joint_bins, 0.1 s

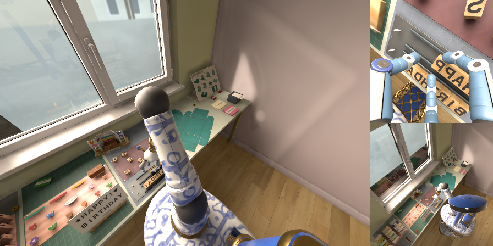R joints 14 32 -6 128 47 39 30, 399 -6 816, 1 44 -90, -2 -90 -44, 43, tips 0 -29 146, 25 15 147, -25 15 146. Torso joints 508. Base. Head -46 44. Camera -3 92 1536, 50 -52 -69, -72 -69 0

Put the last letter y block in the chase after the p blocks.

130 132 125 118 124 134 131 76 128 128 128 128 128 128 128 128 128 128 128 128 128 128 128
